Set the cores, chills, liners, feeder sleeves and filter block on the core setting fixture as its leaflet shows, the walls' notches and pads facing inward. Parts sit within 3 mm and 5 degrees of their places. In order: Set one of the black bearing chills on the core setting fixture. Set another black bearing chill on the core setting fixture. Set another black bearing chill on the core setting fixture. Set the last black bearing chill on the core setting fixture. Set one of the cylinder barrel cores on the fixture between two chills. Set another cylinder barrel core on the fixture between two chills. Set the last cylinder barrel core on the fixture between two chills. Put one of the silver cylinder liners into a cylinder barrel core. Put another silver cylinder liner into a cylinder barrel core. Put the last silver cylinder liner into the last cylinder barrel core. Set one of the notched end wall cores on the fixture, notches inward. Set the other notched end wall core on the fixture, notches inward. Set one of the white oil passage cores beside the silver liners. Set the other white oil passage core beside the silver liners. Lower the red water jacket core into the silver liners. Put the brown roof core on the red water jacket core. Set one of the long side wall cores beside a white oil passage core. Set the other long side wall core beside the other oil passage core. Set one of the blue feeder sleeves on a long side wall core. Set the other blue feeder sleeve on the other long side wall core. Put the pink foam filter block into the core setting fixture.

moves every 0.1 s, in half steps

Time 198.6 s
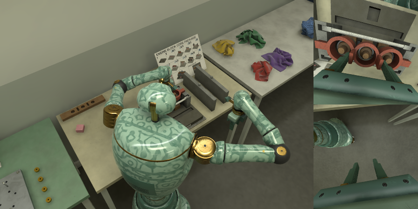C549 R599778450502600501573498568042e627741385 L506804529500600501417501444090e437769520

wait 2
L500496498
L500498498
L500510498
L500524498
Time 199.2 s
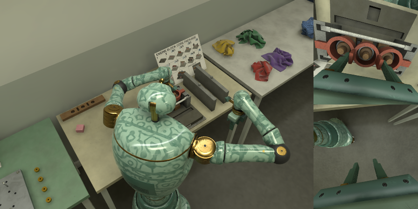C549 R599778450502600501573498568042e627741385 L506806529500600502417501444090e437771520

L500530498e502532488
L500530498
L500526498
L500518498
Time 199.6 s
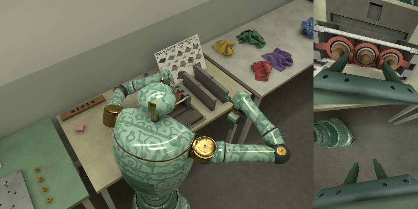C549 R599778450502600501573498568042e627741385 L506813529500600501417501444090e437777517

L500508498
hold
hold
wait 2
L500500498
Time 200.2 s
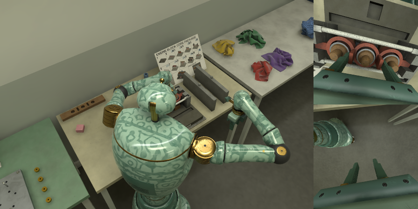C549 R599778450502600501573498568042e627741385 L506814529500600501417501444090e437778517

hold
hold
L502502500500500500514
L502502500500500500508
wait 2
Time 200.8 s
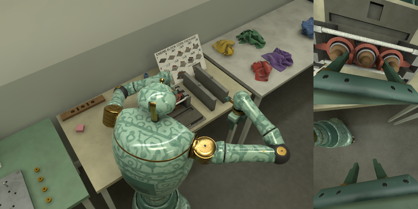C549 R599778450501600501573498568042e627741385 L507814529500600501417501444098e438778517

L498488498
L498470498
L486458502500498500500
L462456505500490500500
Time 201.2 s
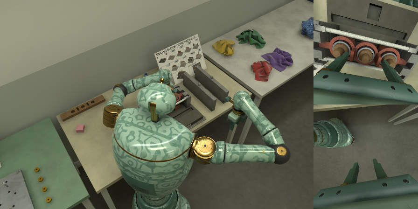C549 R599778450501600501573498568042e627741385 L506809530500600502418501443098e436774519

L435468508498480500503
L408488509498474500500
L395502513498470500495e401496480
L391510514500468500500e400502470
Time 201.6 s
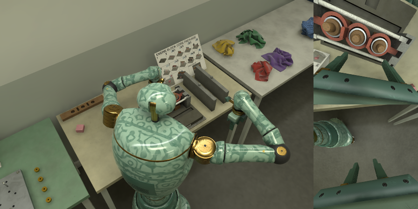C549 R599778450501600501573498568042e627741385 L488805532500600501429501430096e419769517

L391514514500468500500e403498462
L391516514498468500500e406492457
L393516513498470500500e411488453
L393518513498470502500
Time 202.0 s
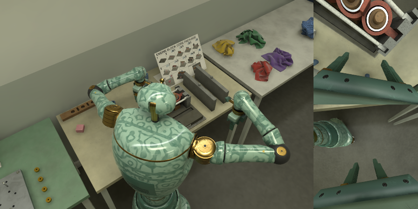C549 R599778450501600501573498568042e627741385 L465809535501600501447501415096e399768508

L393518513500468502500
L395520513500468500500
L395522513500470500500
L393522513500470500500
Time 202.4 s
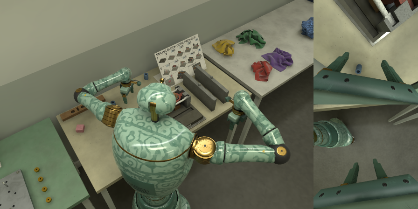C549 R599778450501600501573498568042e627740385 L442813538500600500469500405096e382761496

L395522513500470500500
L395522513500470500500
L395524513500470500500
L393524513500470500500
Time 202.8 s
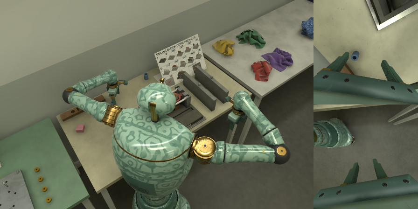C549 R599778450501600501573498568042e627740385 L420819541501600500491500400096e373749487

L395524513500470502500
L397524513500470502500
L397526515500470500500
L397528513500470500500
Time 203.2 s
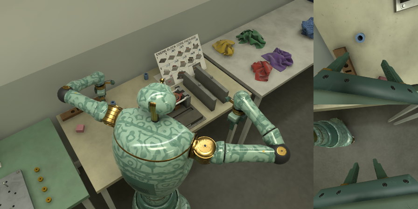C549 R599778450501600501573498568042e627740385 L400824543500600500511500401096e371742482

L395530513500470502500
L395530513500470502500
L399532513500470500500
L401536512500470500500
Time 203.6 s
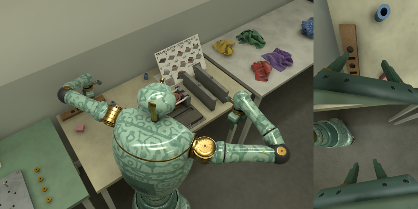C549 R599778450501600501573498568042e627740385 L377830547501600499533499406096e371743483

L407538512500472502500
L417538512500476502500
L436538508502480502500
L456536505502486502500
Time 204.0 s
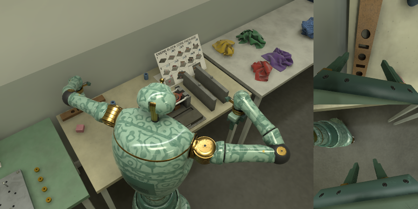C549 R599778450501600501573498568042e627740385 L357839550501600500553499415096e374753486

L474526503500492500500
L492512503
hold
hold
